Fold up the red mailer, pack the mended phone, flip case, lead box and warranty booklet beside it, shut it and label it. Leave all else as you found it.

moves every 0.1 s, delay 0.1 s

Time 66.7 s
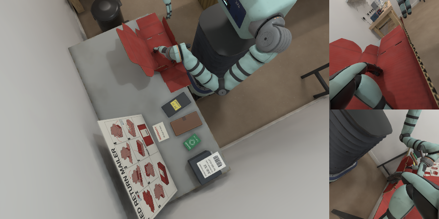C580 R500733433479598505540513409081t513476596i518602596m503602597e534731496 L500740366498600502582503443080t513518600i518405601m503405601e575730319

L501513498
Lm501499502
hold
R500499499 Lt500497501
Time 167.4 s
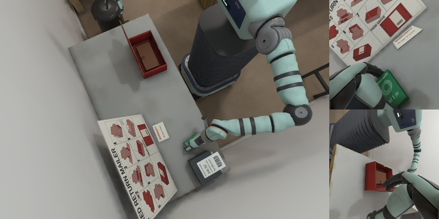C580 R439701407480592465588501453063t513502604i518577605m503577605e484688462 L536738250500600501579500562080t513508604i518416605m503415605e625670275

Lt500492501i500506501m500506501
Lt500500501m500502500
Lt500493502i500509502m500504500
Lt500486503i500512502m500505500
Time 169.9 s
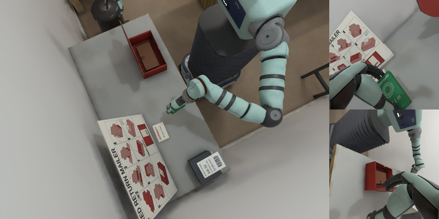C580 R439701407480592465588501453063t513502604i518577605m503577605e484688462 L511720299500600501584499554075t513508604i518420605m503420605e597678275

L472495556500503501500
L472495556500503501500
L472495556501503500500
L473495556501504500500
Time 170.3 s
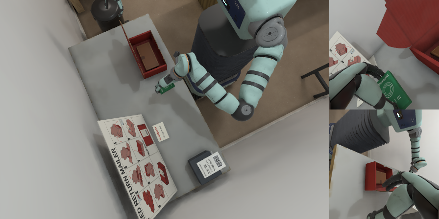C580 R439701407480592465588501453063t513502604i518577605m503577605e484688462 L498718323500600501586499551075t513508604i518420605m503420605e573682284

L473495556500504501500
L473495555500503501500
L474497555500504501500
L475501554501505501500
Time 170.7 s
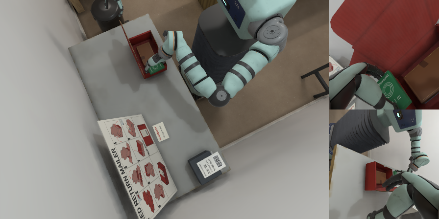C580 R439701407480592465588501453063t513502604i518577605m503577605e484688462 L485717348500600500589500546075t513508604i518420605m503420605e553682300

L480508547501504501500t499481503i499512501m501506500
L485514537500504501500
L491520522
L497524510501501501500
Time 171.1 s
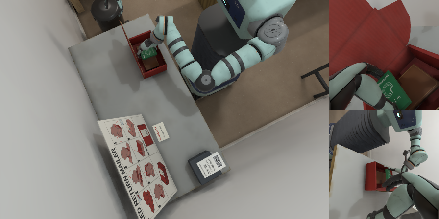C580 R439701407480592465588501453063t513502604i518577605m503577605e484688462 L478724365500600500591500541075t512508604i518420605m504419605e544686314

L500522502
L501516500
L502508499
Lt501481503
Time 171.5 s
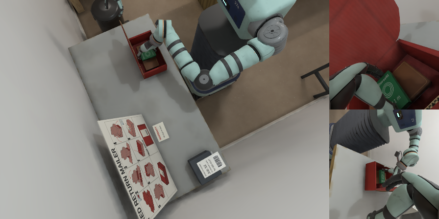C580 R439701407480592465588501453063t513502604i518577605m503577605e484688462 L477731366500600501591500541075t512508604i518420605m504419605e545691315

hold
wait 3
L502499499
L502499498
hold
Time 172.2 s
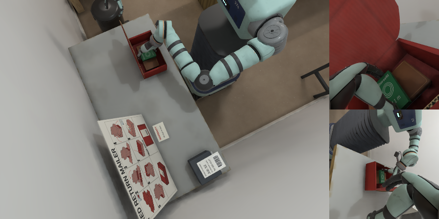C580 R439701407480592465588501453063t513502604i518577605m503577605e484688462 L478732365500600501591500541075t512508604i518420605m504420605e545691314

hold
Lt501484503i499511501m500505500
Lt501493502i500504501m500502500
Lt500501500i500499500m500499500
Li500499500m500499500
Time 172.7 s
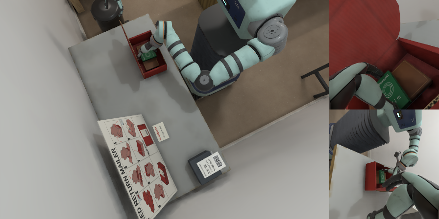C580 R439701407480592465588501453063t513502604i518577605m503577605e484688462 L478732365500600501591500541077t513509604i518419605m504419605e545691314

Lt499501500i500498500m500498500
Lt500501499i500498500m500498500
Lt500504499i500496500m500495500
Lt500506497i500491497m500490498
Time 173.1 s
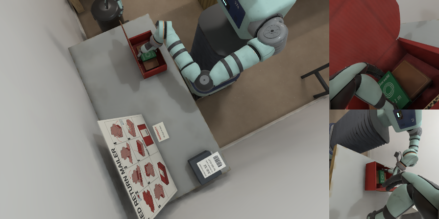C580 R439701407480592465588501453063t513502604i518577605m503577605e484688462 L478732365500600501591500541080t513511603i518416605m503416605e545691314

Lt500503498
Lt500501500
hold
Li500499500
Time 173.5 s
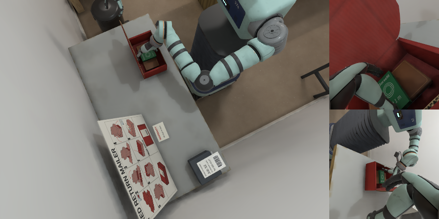C580 R439701407480592465588501453063t513502604i518577605m503577605e484688462 L478732365500600501591500541080t513514602i518409602m503408603e545691314

L502497500
L502483499
L502465499
L511462497
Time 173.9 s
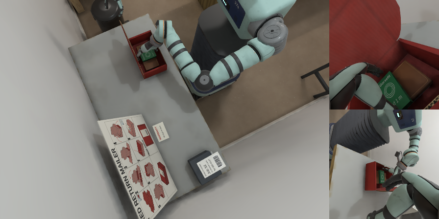C580 R439701407480592465588501453063t513502604i518577605m503577605e484688462 L478727365500600501591500541080t513514602i518408603m503407603e544687313

L522471494
L519483495
hold
L502498499
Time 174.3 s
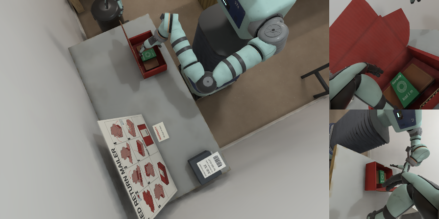C580 R439701407480592465588501453063t513502604i518577605m503577605e484688462 L484717363499600501591500540080t513514602i518408603m503407603e546683309

hold
hold
L502498500t500499500i499500500m500503501
Li498501500m500522499
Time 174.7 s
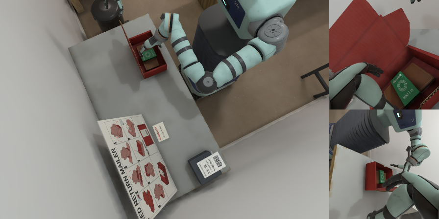C580 R439701407480592465588501453063t513502604i518577605m503577605e484688462 L484717363500600501591500541080t513514602i518408603m503407603e545683309

Lt500498501i496502501m500545485
Lt500498501i496503501m501549465
Lm502532463
Lm501512478
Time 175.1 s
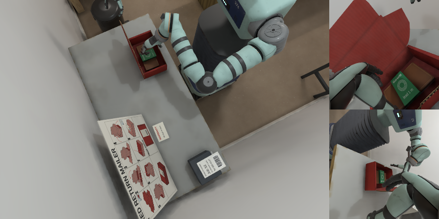C580 R439701407480592465588501453063t513502604i518577605m503577605e484688462 L484717363500600501591500541063t513512603i513411604m505461573e545683309

hold
Lm500501495
hold
hold
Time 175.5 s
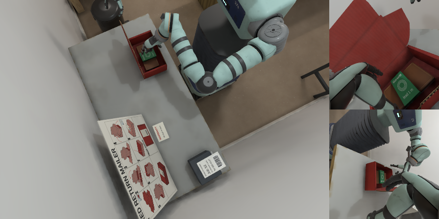C580 R439701407480592465588501453063t513502604i518577605m503577605e484688462 L484717363500600501591500541061t513511603i513411604m505464564e545683309

hold
hold
L503498496t500499500i500502501
L511499475t500494501i500510498
L519499453t500490500
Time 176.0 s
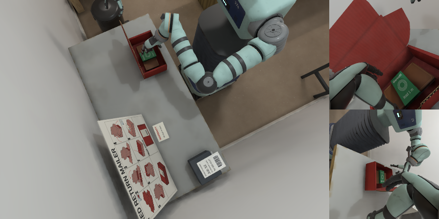C580 R439701407480592465588501453063t513502604i518577605m503577605e484688462 L485717361500600501591500540059t513510603i513412604m505464562e548683305

L519500442t500491498i500507497
L515501440t500494498i500501499
L511502440t500494502i500506500m500500499
L507502439t500501500i500500499m500499500
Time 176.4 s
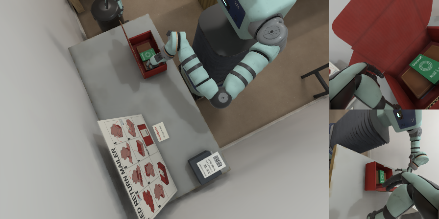C580 R439701407480592465588501453063t513502604i518577605m503577605e484688462 L492718333499600501591500540043t513499603i513423602m505464562e566684289

L505503439499501499500t500499500i500501500
L505503439t500495499i500504500m500500499
L505503439500500500500t499501498i500498500m501500500
L505502439t498502498
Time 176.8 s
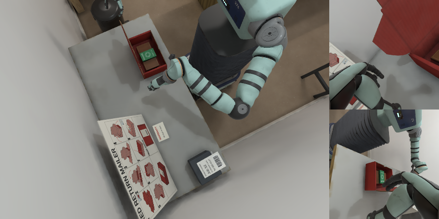C580 R439701407480592465588501453063t513502604i518577605m503577605e484688462 L494719309500600501592499539039t513496603i513426602m505463562e582684280

L505502439t499503498m500500501
L505503440
L505504441t501501499
L505505442
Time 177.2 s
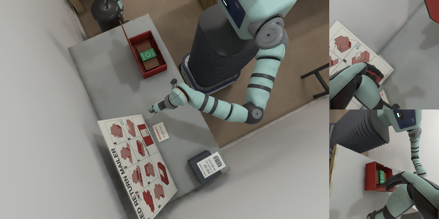C580 R439701407480592465588501453063t513502604i518577605m503577605e484688462 L495721282500600501592499539043t512499601i513422602m505463562e591682277

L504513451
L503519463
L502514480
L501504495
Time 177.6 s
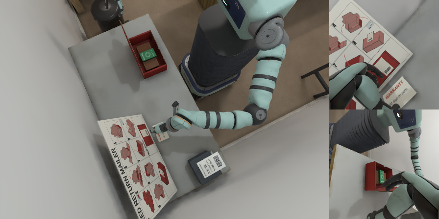C580 R439701407480592465588501453063t513502604i518577605m503577605e484688462 L497728262500600501592499540044t513499600i513422602m505463562e592685277

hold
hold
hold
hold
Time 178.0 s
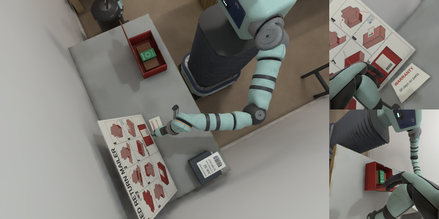C580 R439701407480592465588501453063t513502604i518577605m503577605e484688462 L497728262500600501592500540044t513499600i513422602m505463562e592685277

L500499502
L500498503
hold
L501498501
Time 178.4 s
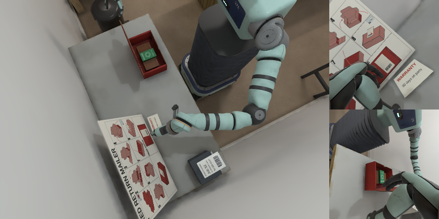C580 R439701407480592465588501453063t513502604i518577605m503577605e484688462 L496728262500600501592500540044t513499600i513422602m505463562e592685277

hold
L500499502
L494501512500501500500
L487502524500502500500
L484503530500502500500
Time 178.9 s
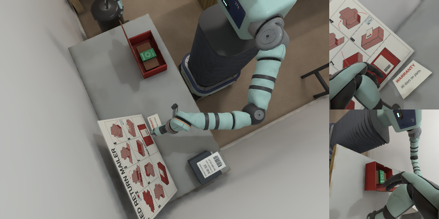C580 R439701407480592465588501453063t513502604i518577605m503577605e484688462 L493729267500600501592499538044t513499600i513422602m505463562e589686278

L484504530500502501500
L490510520
L497516507
L501516501
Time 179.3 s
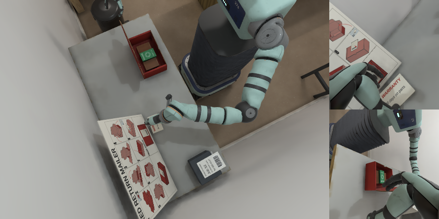C580 R439701407480592465588501453063t513502604i518577605m503577605e484688462 L488733276500600501593500537044t513499600i513422602m505463562e585690281

L502514500
L501512500
L501510501
L501505501
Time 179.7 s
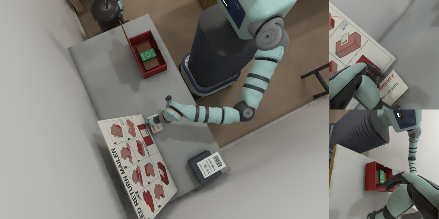C580 R439701407480592465588501453063t513502604i518577605m503577605e484688462 L488740275499600501593500537044t513500600i513422601m505463562e585693281

hold
hold
Li500501500
Lt500498499i500503497
L501504500t500493493i500508491
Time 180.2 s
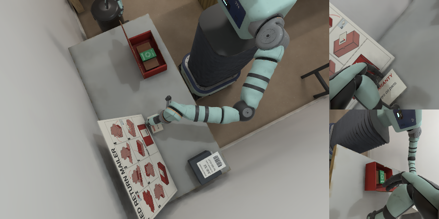C580 R439701407480592465588501453063t513502604i518577605m503577605e484688462 L488740276500600501593500537044t512500600i513422601m505463562e585693282

L501505500t501487491i501512491
L501504500t501488492i501511494
L501502500t501497500i500499501
L501502500t499501503i500503501m500500499
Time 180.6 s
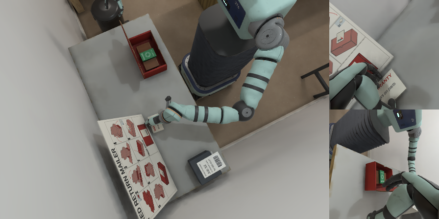C580 R439701407480592465588501453063t513502604i518577605m503577605e484688462 L488742276500600501593500537032t514491593i513428593m505463562e585694282

L501503500t499499503i500506501m500500497
Lt499499502i500505500
Li501504500m500500497
L502501500m500500497
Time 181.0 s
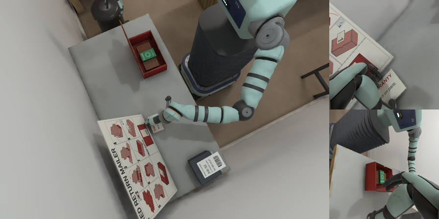C580 R439701407480592465588501453063t513502604i518577605m503577605e484688462 L488741276499600501593500537033t513492595i512430594m505463560e585694282

L502498500
L502494500
L502490501m500500498
L502485501t500497500i500503499
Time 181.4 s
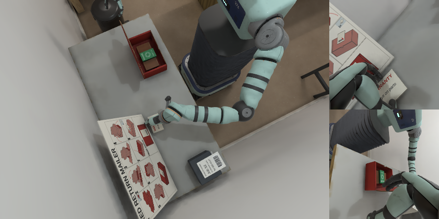C580 R439701407480592465588501453063t513502604i518577605m503577605e484688462 L488740275500600501593500537033t512492596i513431594m505463557e585693281

L502480500t501496499i500503499m500500498
L501476501m500500498
L500475500
L500484500i500504499m500499498
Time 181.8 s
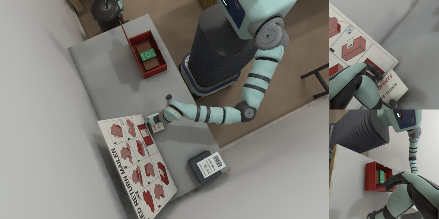C580 R439701407480592465588501453063t513502604i518577605m503577605e484688462 L489732276499600501593500537033t513492595i513431594m505463555e585688280

L501493501
hold
hold
hold
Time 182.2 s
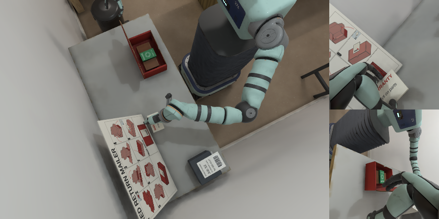C580 R439701407480592465588501453063t513502604i518577605m503577605e484688462 L489729275500600501593500537033t513493595i513431593m505462553e585688280

hold
L501499500
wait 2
L505482510t499496499
L508467521
L512473534
L516485547500499499500
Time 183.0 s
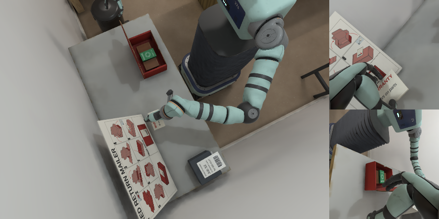C580 R439701407480592465588501453063t513502604i518577605m503577605e484688462 L491721281499600501593501537033t513493595i513431593m505462553e587684278

L517493555
L516497557
L509498558
L500497559501499500500
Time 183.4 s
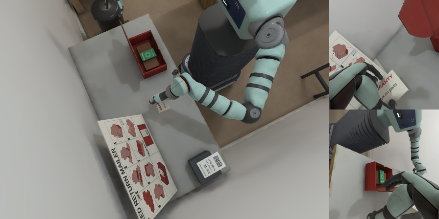C580 R439701407480592465588501453063t513502604i518577605m503577605e484688462 L497719305499600500593500538033t512493595i513431593m505462553e584684279

L490496559
L483495559
L480495558500500499500
L480496558
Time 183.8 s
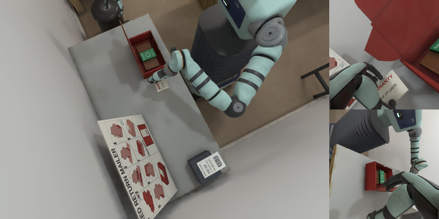C580 R439701407480592465588501453063t513502604i518577605m503577605e484688462 L490718334500600501592500539033t512493595i513431593m505462553e564685290

L480497557500499500500
L480499555
L482505549
L485512540501499501500
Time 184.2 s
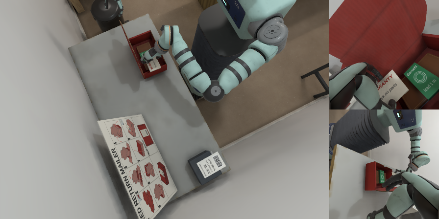C580 R439701407480592465588501453063t513502604i518577605m503577605e484688462 L482718355501600500592499540033t512493595i513431593m505462553e547684307

L490517525
L496521512
L500520504
L501515500
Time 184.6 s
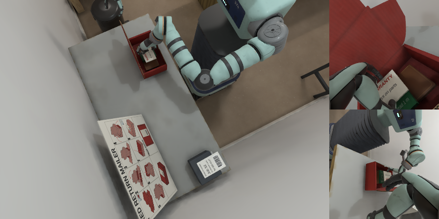C580 R439701407480592465588501453063t513502604i518577605m503577605e484688462 L478728365501600501591499541033t512493595i513431593m505462553e544689314

L502508500
hold
hold
L501498499
